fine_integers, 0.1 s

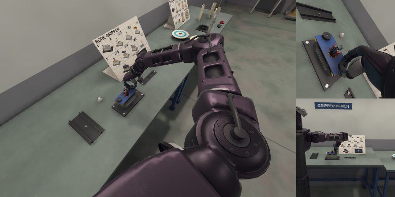R 518 -225 100, -7 -8 -99, 72 69 -11, 23, tips 12 19 104, 20 56 106, 6 54 106, -8 34 56, -18 33 50. Base. Camera 108 -45 619, 45 -33 -83, -60 -80 0
51772,-22549,10038,-12191,-28509,1619,2334,1185,1907,10435,2018,5584,10551,570,5417,10579,-819,3399,5554,-1826,3304,4967,0,0,0

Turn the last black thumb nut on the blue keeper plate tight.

51667,-22476,9971,-16706,-25841,1320,614,1385,3007,10235,1918,4884,10451,470,5017,10379,-819,3399,5354,-1726,3304,4867,2,14,-2
